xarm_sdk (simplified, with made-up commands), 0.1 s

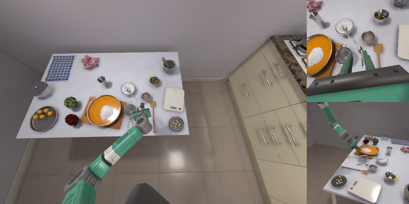R 377 248 182, 42 55 -72, 79 -61 0, 31. Camera 245 33 914, 29 22 -93, 60 -80 0
arm.set_servo_cartesian([376.7, 247.6, 182.0, -179.8, -44.1, 52.2])
arm.set_gripper_position(236)

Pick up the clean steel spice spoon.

arm.set_servo_cartesian([376.7, 247.6, 174.8, -179.9, -44.1, 52.3])
